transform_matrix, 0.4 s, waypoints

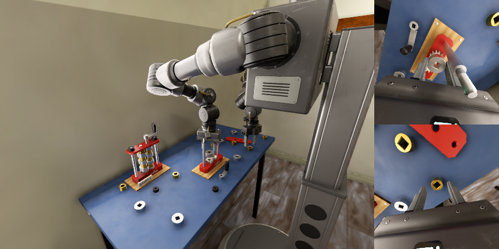R 243 -237 44, 0 0 -100, -47 -88 0, 52. L 343 63 95, 0 0 -100, 95 30 0, 42. Base. Camera -82 706 553, 61 -70 -37, -76 -65 -5
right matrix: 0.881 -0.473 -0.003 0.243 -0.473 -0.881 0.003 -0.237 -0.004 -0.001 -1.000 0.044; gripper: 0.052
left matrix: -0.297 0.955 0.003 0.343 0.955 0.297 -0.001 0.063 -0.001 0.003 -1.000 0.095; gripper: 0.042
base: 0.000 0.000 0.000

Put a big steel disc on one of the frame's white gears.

right matrix: 0.885 -0.466 -0.003 0.243 -0.466 -0.885 0.002 -0.237 -0.004 0.000 -1.000 0.020; gripper: 0.048
left matrix: -0.297 0.955 0.003 0.343 0.955 0.297 0.000 0.061 -0.001 0.002 -1.000 0.070; gripper: 0.031
